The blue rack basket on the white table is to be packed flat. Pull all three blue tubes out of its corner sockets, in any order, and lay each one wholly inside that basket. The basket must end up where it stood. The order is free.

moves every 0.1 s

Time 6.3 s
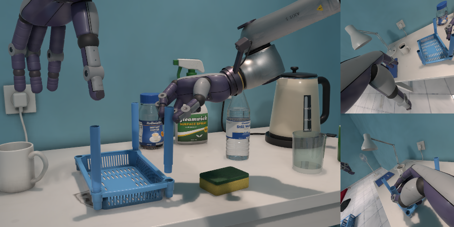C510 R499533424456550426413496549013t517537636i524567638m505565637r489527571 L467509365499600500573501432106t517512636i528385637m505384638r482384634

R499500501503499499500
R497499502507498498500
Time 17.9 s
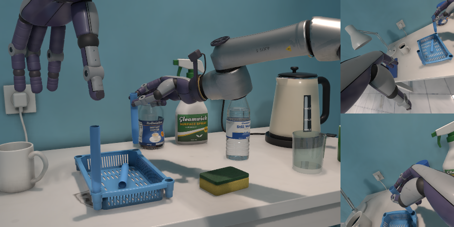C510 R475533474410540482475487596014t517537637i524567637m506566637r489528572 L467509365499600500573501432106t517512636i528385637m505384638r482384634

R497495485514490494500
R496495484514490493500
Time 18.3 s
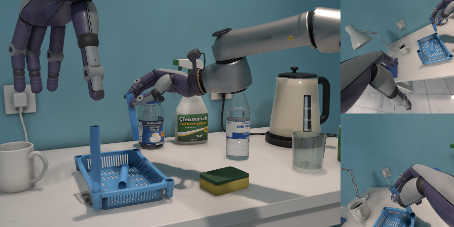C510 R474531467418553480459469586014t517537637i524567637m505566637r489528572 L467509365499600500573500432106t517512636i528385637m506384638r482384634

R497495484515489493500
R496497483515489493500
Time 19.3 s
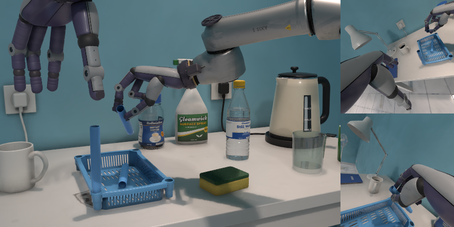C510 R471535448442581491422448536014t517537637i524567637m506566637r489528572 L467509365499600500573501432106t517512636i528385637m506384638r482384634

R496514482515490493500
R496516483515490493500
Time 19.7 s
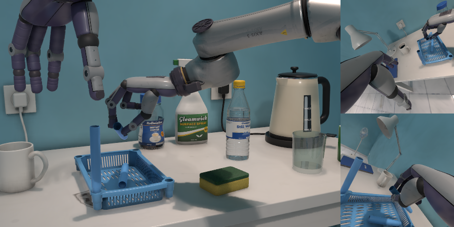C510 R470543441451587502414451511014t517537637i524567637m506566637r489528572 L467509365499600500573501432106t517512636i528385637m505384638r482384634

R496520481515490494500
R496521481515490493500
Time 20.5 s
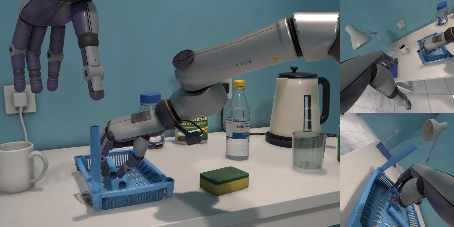C510 R468563429462590523409468474014t517537637i524567637m505566637r489528572 L467509365499600500573501432106t517512636i528385637m505384638r482384634

R500520501
R500513500
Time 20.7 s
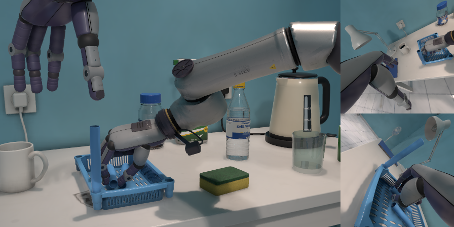C510 R468568429462590523409468474014t517537637i524567637m505566637r489528572 L467509365499600500573501432106t517512636i528385637m506384638r482384634

R500506499500500500500
R500502499
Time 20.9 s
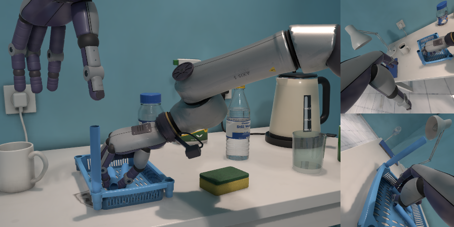C510 R468569429462590523409468474014t517537637i524567637m506566637r489528572 L467509365499600500573501432106t517512636i528385637m506384638r482384634

hold
hold
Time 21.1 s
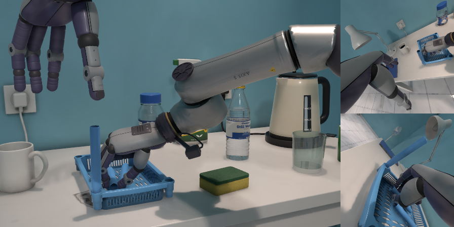C510 R468569429462590523409468474014t517537637i524567637m505566637r489528572 L467509365499600500573501432106t517512636i528385637m505384638r482384634

Rt500507498i500497499m500497499r500500499
Rt500502500i500499500m500499500
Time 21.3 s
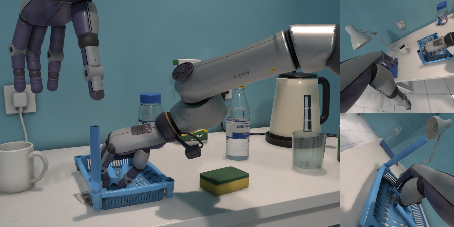C510 R468569429462590523409468474014t517537637i524568637m505566637r489528571 L467509365499600500573501432106t517512636i528385637m506384638r482384634

Rt500499500i500501500m500501500r500500501
Rt500499500i500501500m500501500r500500501
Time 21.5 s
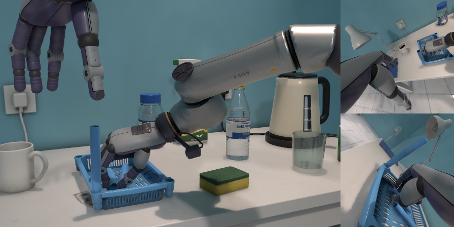C510 R468569429462590523409468474016t517535637i524568638m506567638r489528572 L467509365499600500573501432106t517512636i528385637m505384638r482384634

Rt500498500i500502500m500502500
Rt500498500i500502500m500503500
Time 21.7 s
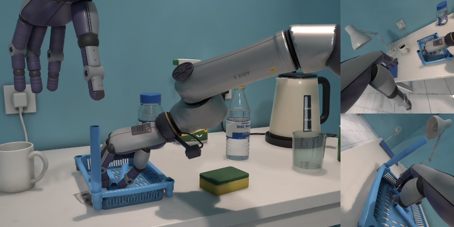C510 R468569429462590523409468474018t517534637i524570638m506568638r489528572 L467509365499600500573501432106t517512636i528385637m506384638r482384634

Rt500495500i500504500m500505500r500500503
Rr500501509
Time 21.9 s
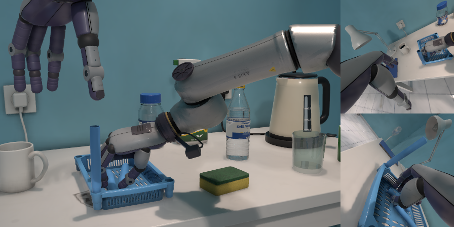C510 R468569429462590523409468474024t517532637i524572638m506572638r489528574 L467509365499600500573501432106t517512636i528385637m506384638r482384634

Rm500503500r500502510
Ri500501500r500502510
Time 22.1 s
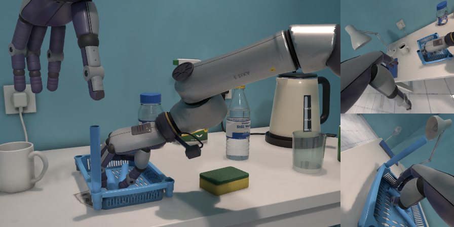C510 R468569429462590523409468474026t517530637i524573638m506573638r489529580 L467509365499600500573501432106t517512636i528385637m506384638r482384634

R500499500t500499500r500502507
R500490500r500501505
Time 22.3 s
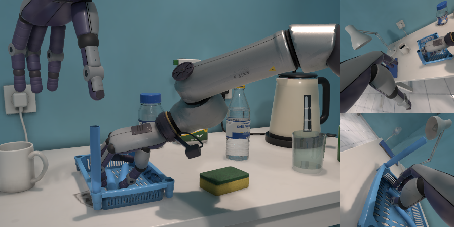C510 R469569429462590523409468474027t517530637i524573638m506573638r489530586 L467509365499600500573501432106t517512636i528385637m506384638r482384634

R500479500r500501503
R500472499497501500500
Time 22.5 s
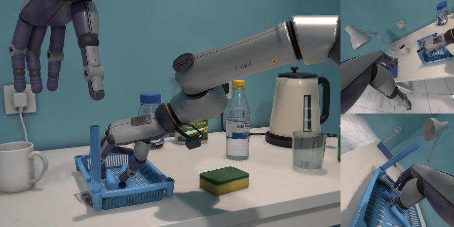C510 R468563429462590522409468474028t517529637i524573638m505573638r489530587 L467509365500600500573500432106t517512636i528385637m506384638r482384634

R500470499493503500500
R501474497489506500500
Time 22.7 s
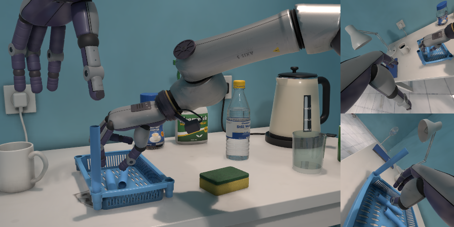C510 R468558429462591519408467478028t517529637i524573638m505573638r489531588 L467509365500600500573500432106t517512636i528385637m506384638r482384634

R501479495485508500500
R500484495483508500500
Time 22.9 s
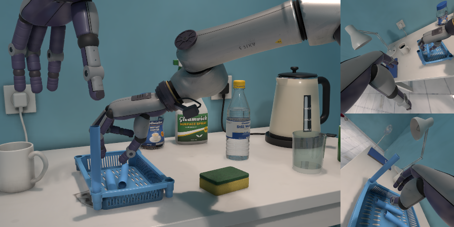C510 R469552427464593509407464490028t517529637i524573638m505573638r489531588 L467509365500600500573501432106t517512636i528385637m505384638r482384634

R500487495483508501500
R500489495483509501500
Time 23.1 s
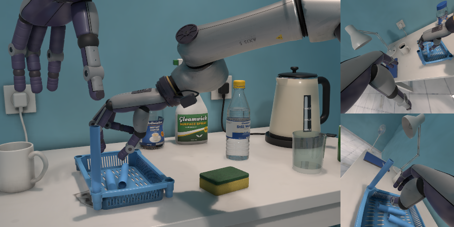C510 R469550426464593502407464498028t517529637i524573638m505574638r489531588 L467509365500600500573501432106t517512636i528385637m506384638r482384634

R501489495483509500500
R501489495483508500500
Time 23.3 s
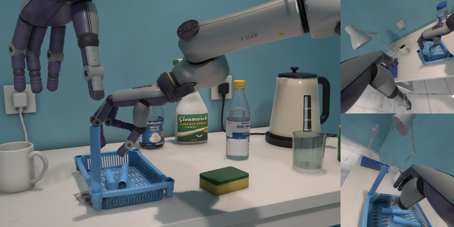C510 R469547424463592489407465512028t517529637i524573638m505574638r489531588 L467509365499600500573501432106t517512636i528385637m506384638r482384634

R501489495483508500500
R501489495483508500500
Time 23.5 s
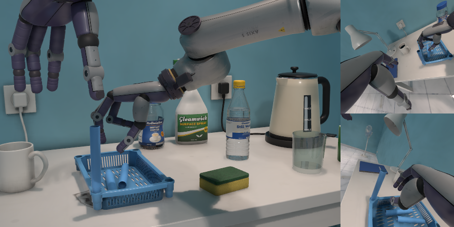C510 R469546423463591482408466519028t517529637i524573638m505574638r489531588 L467509365500600500573501432106t517512636i528385637m506384638r482384634

R501489495483508500500
R501490495483509501500
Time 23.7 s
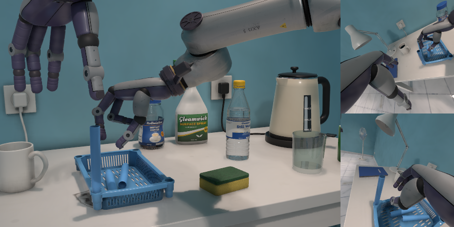C510 R469542421461587471410471532028t517529637i524573638m506574638r489531588 L467509365500600500573501432106t517512636i528385637m506384638r482384634

R501490495483509501500
R501490495483508500500
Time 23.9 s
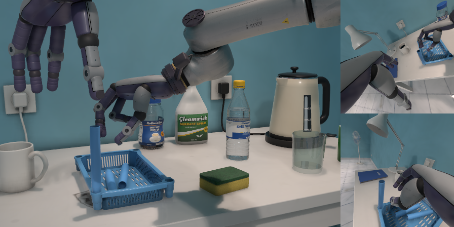C510 R469540420459584464412474540028t517529637i524573638m505573638r489531588 L467509365500600500573501432106t517512636i528385637m505384638r482384634

R501489495483508500500
R501490494483508500500
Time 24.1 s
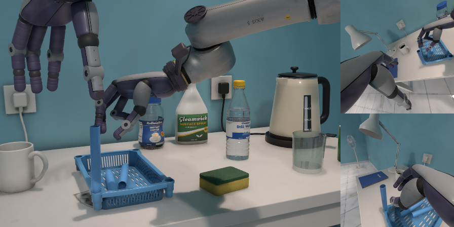C510 R469538418457579456415480548028t517529637i524573638m506573638r489531588 L467509365500600500573501432106t517512636i528385637m506384638r482384634

R501491494483508500500
R501491495485508500500
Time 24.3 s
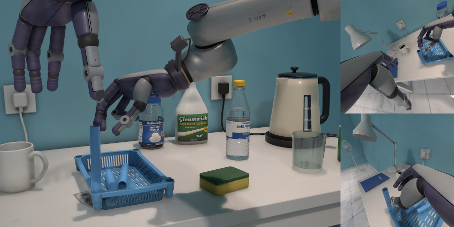C510 R470535416453571448419488558028t517529637i524573638m505574638r489531588 L467509365500600500573501432106t517512636i528385637m505384638r482384634

R501492496488506500500
R501495496491504500500
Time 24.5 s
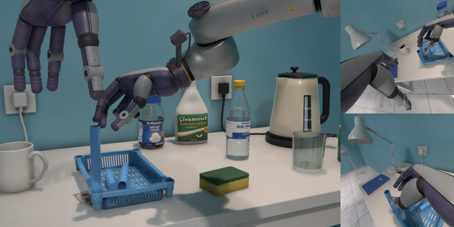C510 R470533415451567444422494562028t517529637i524573638m506574638r489531588 L467509365500600500573500432106t517512636i528385637m506384638r482384634

R501497498493503500500
hold
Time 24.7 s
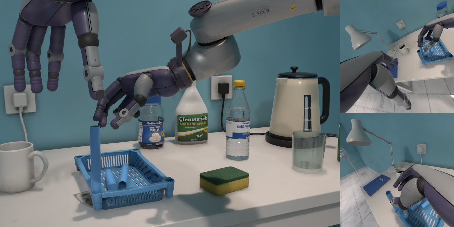C510 R470533415450565443423496563028t517529637i524573638m505574638r489531588 L467509365500600500573501432106t517512636i528385637m506384638r482384634

R500499500
hold
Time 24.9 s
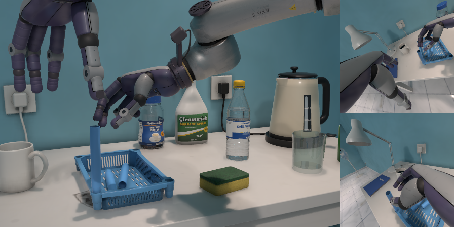C510 R470532415450564442423497564028t517529637i524573638m505573638r489531588 L467509365499600500573501432106t517512636i528385637m505384638r482384634

hold
R497505496t500498500i500502500m500502500
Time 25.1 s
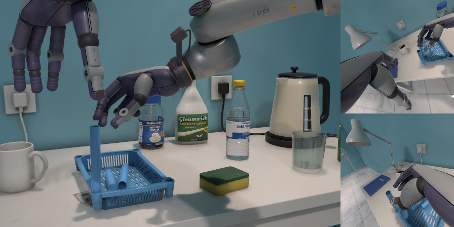C510 R470533415450564442423496563028t517529637i524573638m506574638r489531588 L467509365499600500573501432106t517512636i528385637m505384638r482384634

R494509492
R492511489
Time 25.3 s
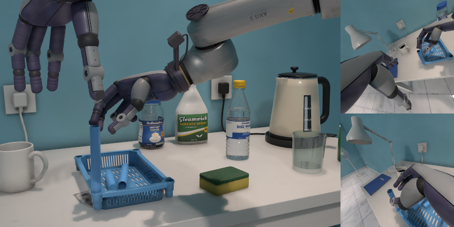C510 R468535412450564442423496563031t516528637i525575638m506575638r489531588 L467509365499600500573501432106t517512636i528385637m506384638r482384634

R492510490
R493509492
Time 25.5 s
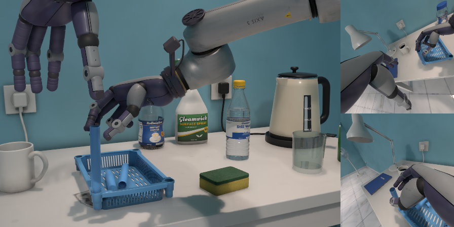C510 R466537410450564442423496563032t516527637i525575638m506575638r489531588 L467509365499600500573501432106t517512636i528385637m505384638r482384634

R495506495
R498504497
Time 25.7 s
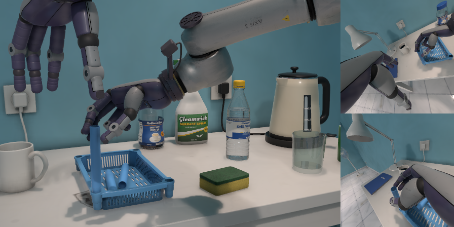C510 R466538409450564442423496563032t516527637i525575638m506575638r489531588 L467509365499600500573501432106t517512636i528385637m506384638r482384634

hold
R500500500
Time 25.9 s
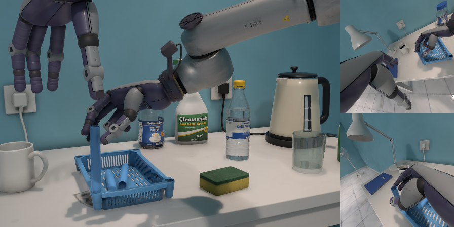C510 R466538409450564442423496563032t516527637i525575638m505575638r489531588 L467509365499600500573501432106t517512636i528385637m505384638r482384634

hold
Rt500503500i500498500m500498500
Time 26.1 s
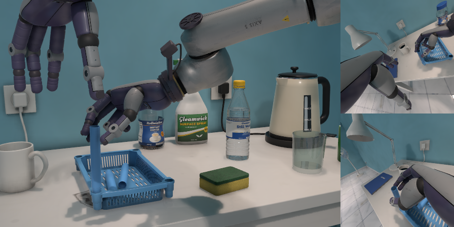C510 R466538409450564442423496563031t516528637i525575638m505575638r489531588 L467509365499600500573501432106t517512636i528385637m505384638r482384634

Rt500506500i499493500m500492500
Ri499491500m500490500
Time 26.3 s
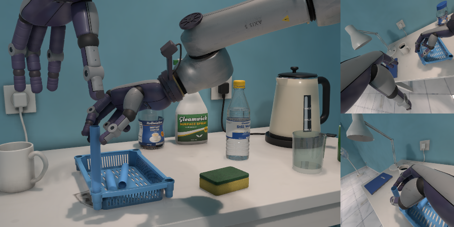C510 R466538409450564442423496563023t517531637i524571638m506570638r489531588 L467509365499600500573501432106t517512636i528385637m505384638r482384634

Rt500505500i500496500m500495500
Rt500504500i500496500m500497500
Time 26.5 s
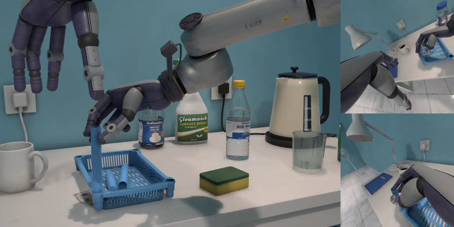C510 R466538409450564442423496563017t517534637i524568638m506567638r489531588 L467509365499600500573501432106t517512636i528385637m505384638r482384634

Rt500504500
Rt500502499m500498499
